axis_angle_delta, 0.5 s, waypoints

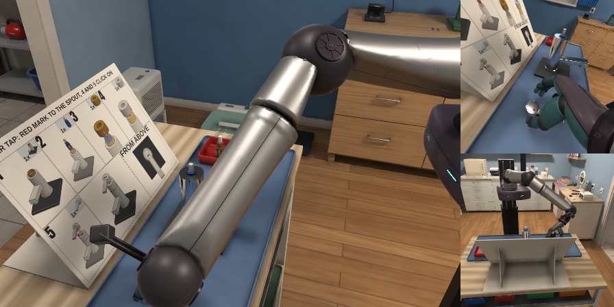R 654 198 54, 44 -9 -89, -21 -98 0, 55, tips 15 12 124, 24 82 125, 6 82 125, -10 40 66, -21 39 59. Base. Camera 478 631 614, 7 -83 -56, -100 -8 0

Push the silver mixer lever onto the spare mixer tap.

position: 0.2 0.2 -1.2; rotation: 0.17 0.92 -0.36 0.6; gripper: 4.5; thumb: 0.0 0.5 0.0; index: 0.0 -0.5 0.0; middle: 0.0 -0.5 0.0; ring: 0.0 0.0 0.0; little: 0.0 0.0 0.0
base: 0.0 0.0 0.0
